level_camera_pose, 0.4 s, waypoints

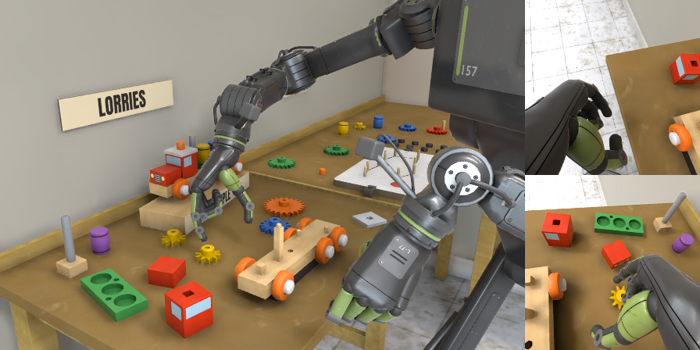R -62 373 783, 34 90 -27, -90 23 -37, 46, tips 18 7 123, 14 92 125, 6 44 74, -10 40 66, -21 39 59. L 103 371 558, -31 79 53, 49 -35 80, 15, tips 17 -26 106, 18 -68 107, 7 -43 74, -10 -40 66, -21 -39 59. Base. Camera 1244, 0 34 94, 100 -1 0
R485593446534590473410523463046t500500500i500500500m500500500r500500500l500500500 L526593390469579553549465580015t500500500i500500500m500500500r500500500l500500500 B500500500

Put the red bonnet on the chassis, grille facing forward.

R485593446534590473410523463072t498480500i501513499m500500499r500500499 Lm500500499
